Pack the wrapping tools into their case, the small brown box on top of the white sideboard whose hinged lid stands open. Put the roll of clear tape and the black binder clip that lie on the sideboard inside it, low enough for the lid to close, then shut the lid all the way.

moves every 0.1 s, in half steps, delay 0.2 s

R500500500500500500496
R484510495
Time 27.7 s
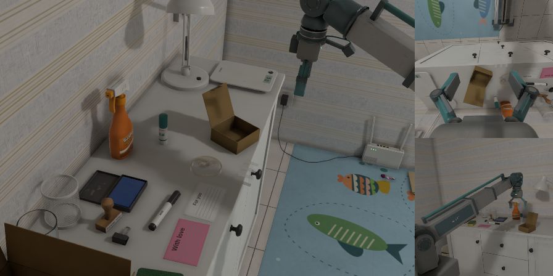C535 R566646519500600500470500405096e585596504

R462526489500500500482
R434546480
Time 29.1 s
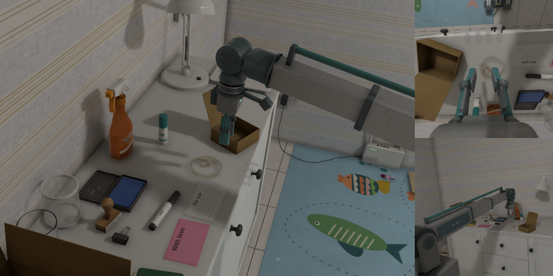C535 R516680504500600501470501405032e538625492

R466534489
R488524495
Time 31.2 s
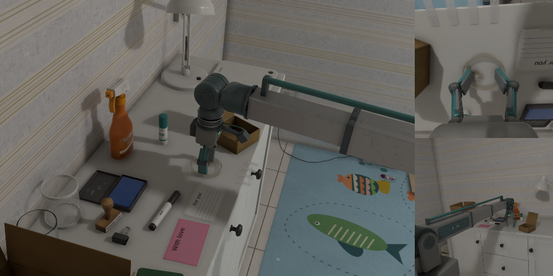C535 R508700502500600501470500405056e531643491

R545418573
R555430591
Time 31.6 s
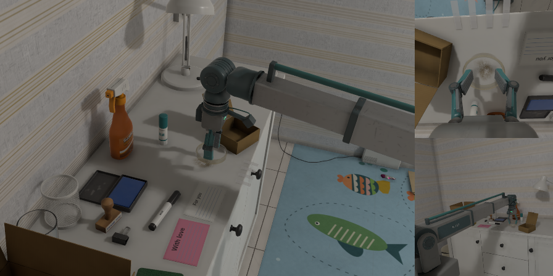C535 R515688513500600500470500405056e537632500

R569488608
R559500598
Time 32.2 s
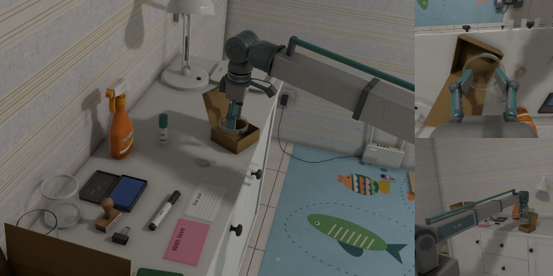C535 R528684535500600500470500405056e549629521

hold
hold
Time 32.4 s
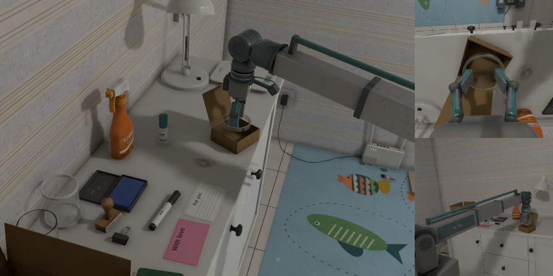C535 R529686537500600500470500405056e549630522

hold
R500520500
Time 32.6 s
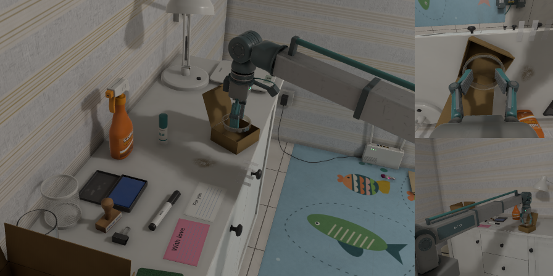C535 R529686537500600500470500405056e549631522

R501540502
R501560502
R501566502
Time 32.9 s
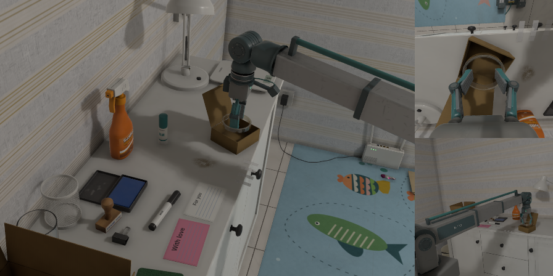C535 R529689537500600500470500405056e549633522

R500556500
R500542500
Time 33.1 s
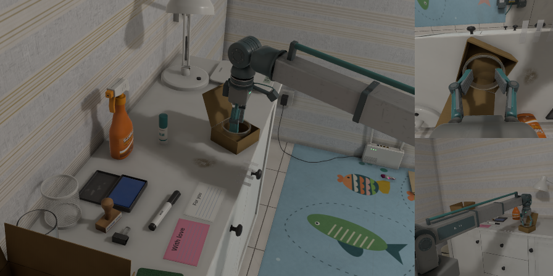C535 R529693537500600500470500405056e549638522

R500524500
R500514500
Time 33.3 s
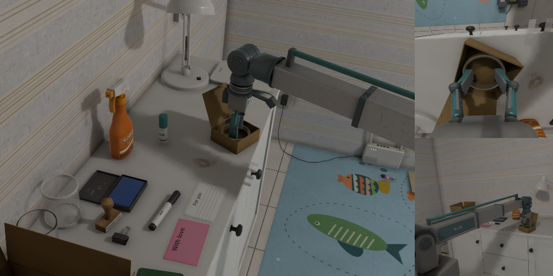C535 R529698537500600500470500405056e549641522

hold
hold
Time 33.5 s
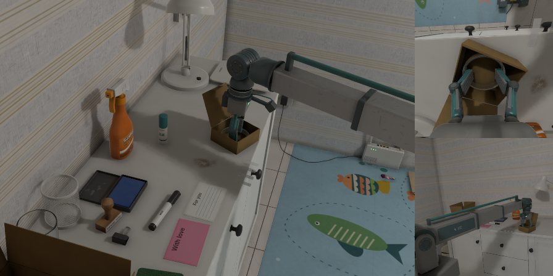C535 R529699537500600500470500405056e549643522

R500500500500500500490
R500500500500500500490
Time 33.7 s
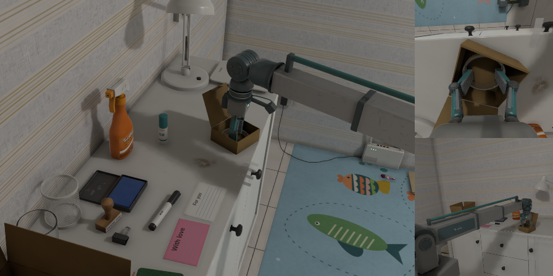C535 R529700537500600500470500405056e549643522

R500500500500500500490
R500500500500500500490
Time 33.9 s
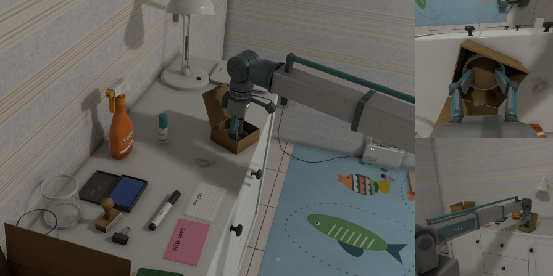C535 R529700537500600500470500405054e549643522

R500500500500500500488
hold
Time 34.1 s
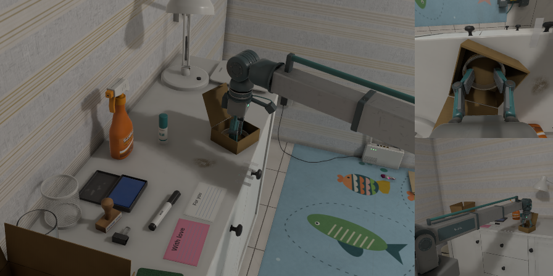C535 R529700537500600500470500405047e549643522

hold
hold
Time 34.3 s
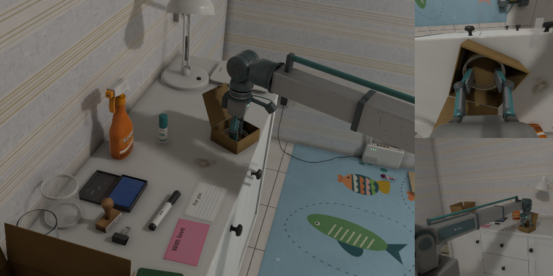C535 R529700537500600500470500405038e549643522

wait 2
R506468499500490500500
R510436492500478500500
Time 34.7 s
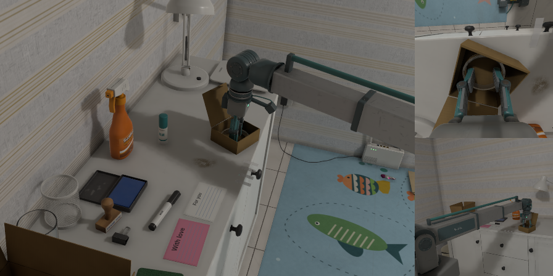C535 R529700537500600500470500405038e549643522

R500410463500466500500
R483408432500460500500
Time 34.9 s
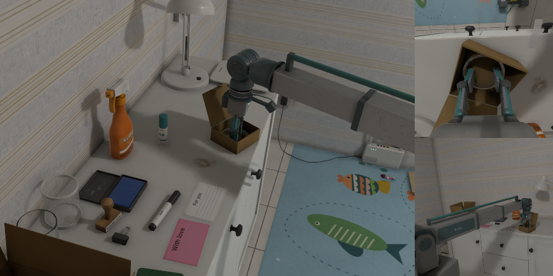C535 R530694537500600500476500403038e550639522

R458428400500456500500
R440452385500454500500
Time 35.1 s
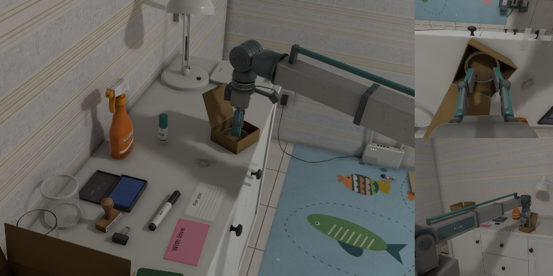C535 R529686531500600500488500401038e550632518

R430476374500452500500
R424490373500450500500
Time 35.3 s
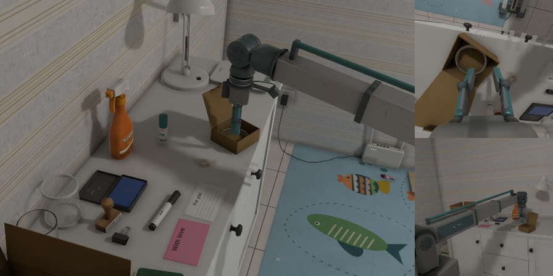C535 R525683524500600500498500400038e546628510

R422498372500450500500
R422502372500450500500
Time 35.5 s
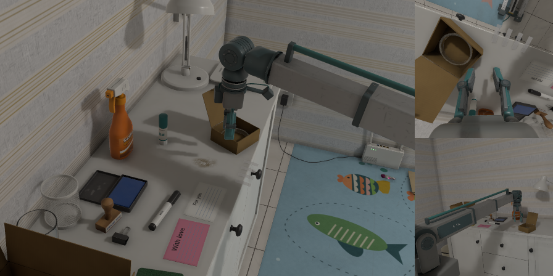C535 R517682511500600501515501401038e541627500

R420506373500450500500
R420506373498450501503
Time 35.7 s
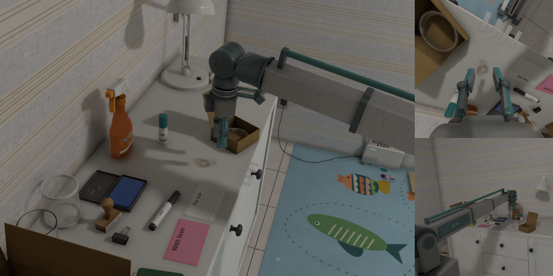C535 R511682500500600501529501404038e535627491

R421508375498450501500
R421508375498448501505
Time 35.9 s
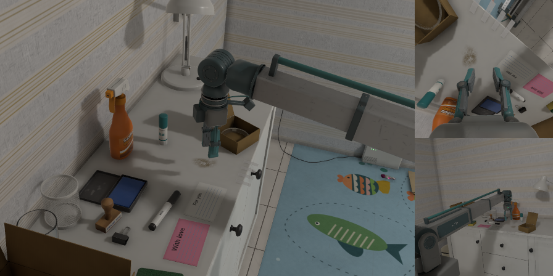C535 R506683492500600501539501408038e529627482

R420508373500448500500
R420508373500448500500
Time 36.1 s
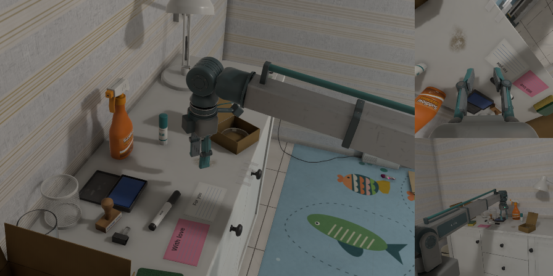C535 R498683479500600500555500417043e523628473

R420508373500450500500
R419508376500450500503
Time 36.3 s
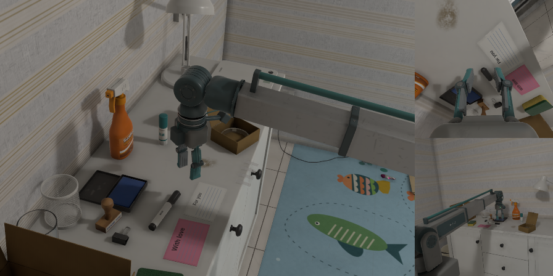C535 R493684472500600500564500423043e517628464

R417508377500452500500
R414508379500452500500
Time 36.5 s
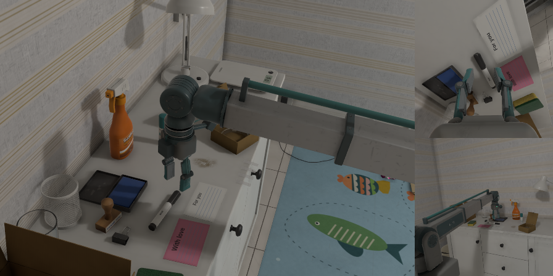C535 R485685459500600501577500436046e511629455

R407508382498454501500
R403508392498458501500
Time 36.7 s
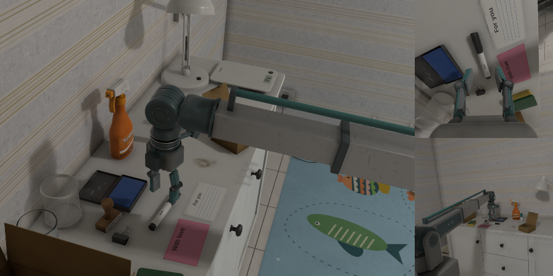C535 R480685451500600501583500444046e504630446

R406508422498464501500
R418508452500470500500
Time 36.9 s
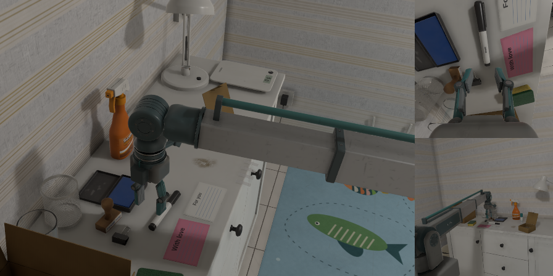C535 R470686440500600500591500458046e497630438

R445512480500480500500
R471514493
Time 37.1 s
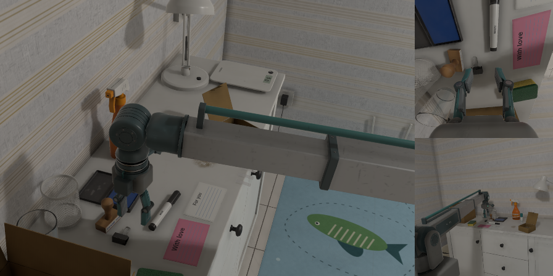C535 R465686437500600500593500464046e490631433

R490512499
hold
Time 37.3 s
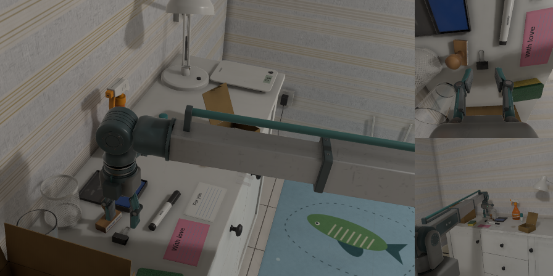C535 R461688436500600500595500468046e486632433

hold
hold
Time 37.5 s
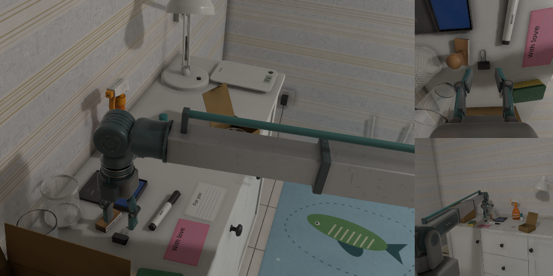C535 R461688436500600500595500468046e486632433

R499518498500498500500
R499536498500496500496
R498554497
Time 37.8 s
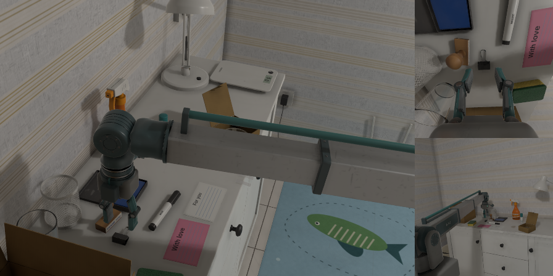C535 R461688436500600500595500468046e486633433

R499560498500496500500
R502552499
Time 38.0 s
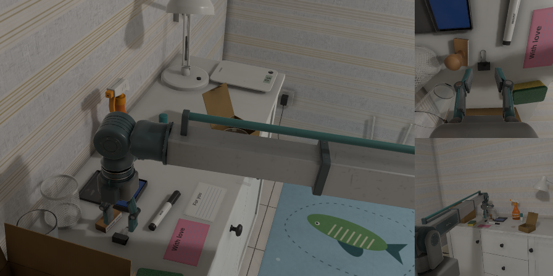C535 R461692436500600500595500469043e486636432

R500536500500498500481
R500522500500500500500
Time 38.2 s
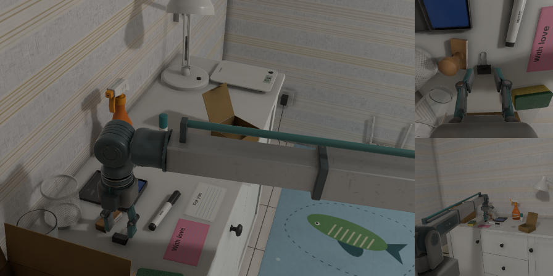C535 R461697435500600500595500470042e486641432

R500512500
hold
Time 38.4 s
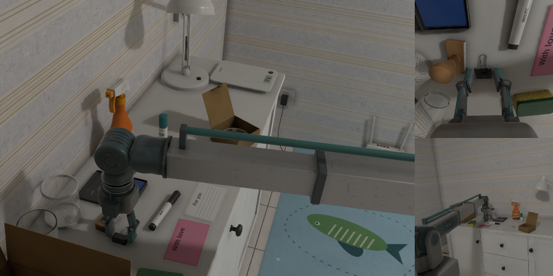C535 R461699435500600500596500471032e486642432

hold
R515488503
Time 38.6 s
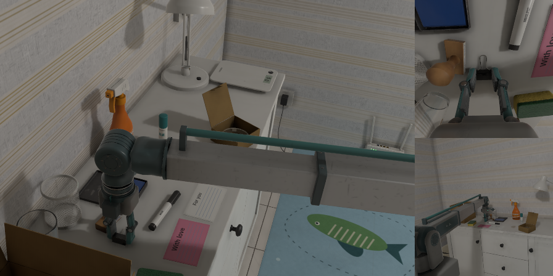C535 R461699435500600500596500471031e486643432

R533468507500502500500
R556452526
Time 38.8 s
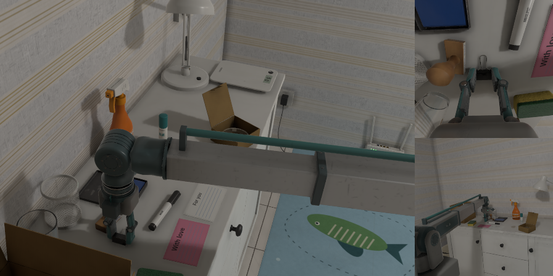C535 R461699435500600500596500471031e486642432

R568450549
R576460574500502500500
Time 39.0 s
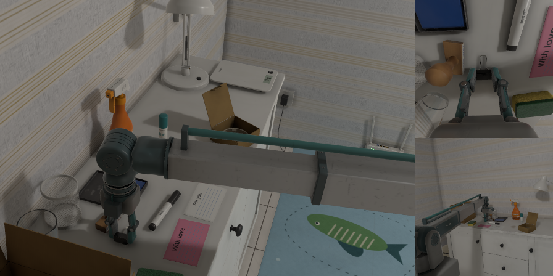C535 R464697436500600500595500470031e490639433

R579472593499504498500
R583478607
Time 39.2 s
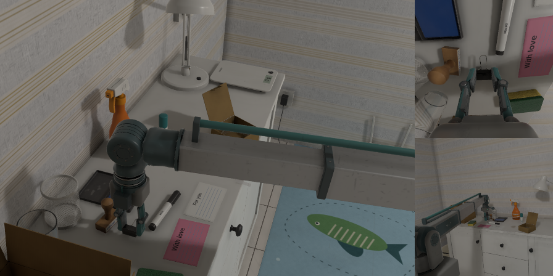C535 R469693440500600500595500470031e496636438

R581482617500504500500
R579486621
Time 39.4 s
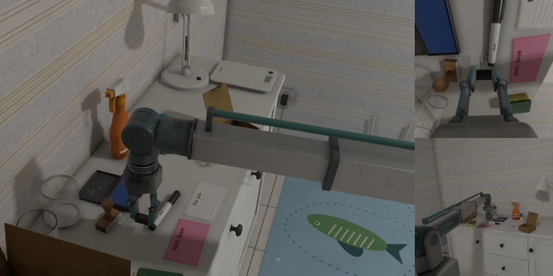C535 R476691448500600500595500469031e502634446

R578488624
R577490626502502499500
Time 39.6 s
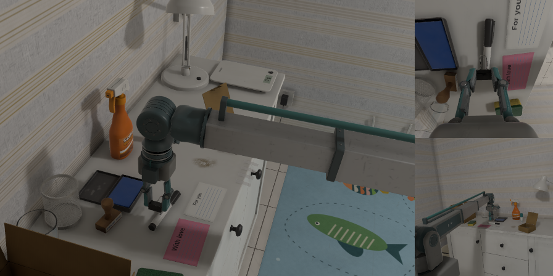C535 R483689458500600500595500468031e509633454

R577490626502504499500
R577492626
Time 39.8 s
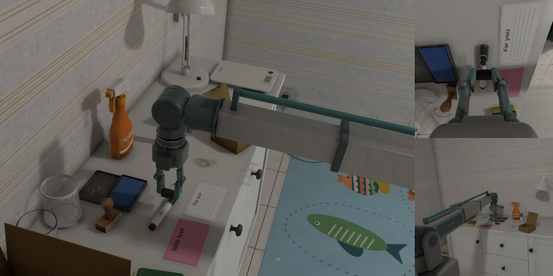C535 R489688468500600500595500467031e515632463

R577492626500504500500
R576492627
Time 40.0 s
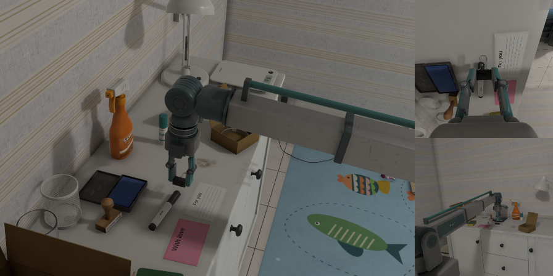C535 R497687481500600500594500466031e520632472

R574492628
R573494627500502500500
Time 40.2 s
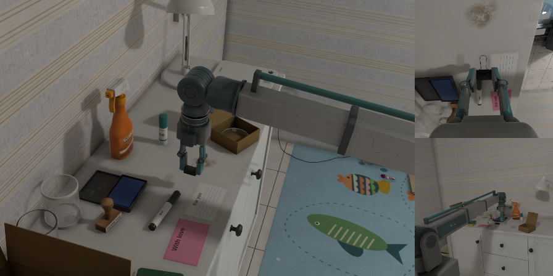C535 R503687491500600500594500465031e526631482

R574494624502504499500
R573494622
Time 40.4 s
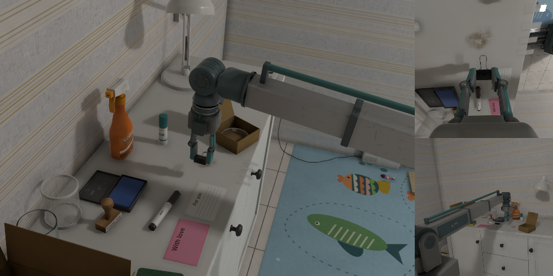C535 R509686502500600500594500465031e531631491

R571494619
R568496613500502500500
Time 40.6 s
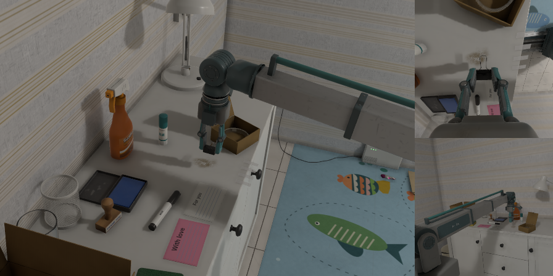C535 R513686509500600500593500464031e537630500

R561498606500502500500
R554500593
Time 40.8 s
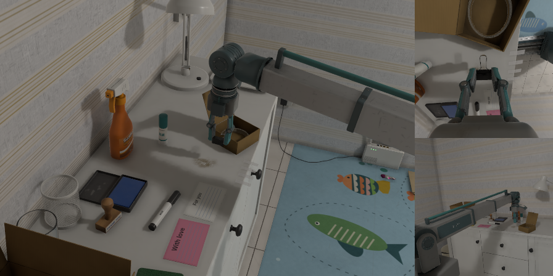C535 R519685519500600500593500464031e542630508

R546500578500502500500
R530506550
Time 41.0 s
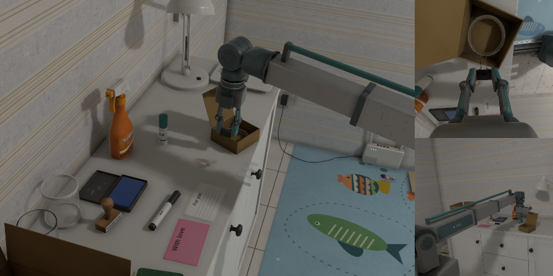C535 R525685530500600500593500463031e546630516

R516510525
R504510507
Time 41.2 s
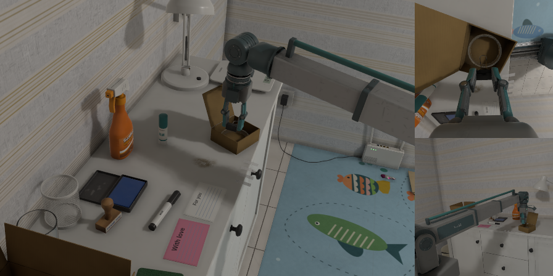C535 R528685534500600500593500462031e549630521

R501506502
hold
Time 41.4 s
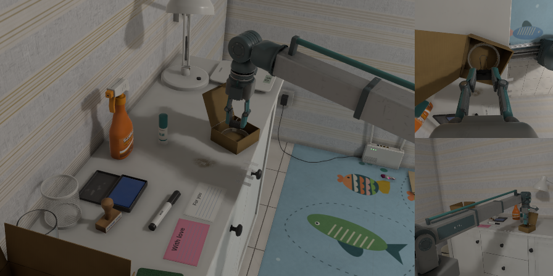C535 R529686536500600500593500462031e549631521

hold
R501518502
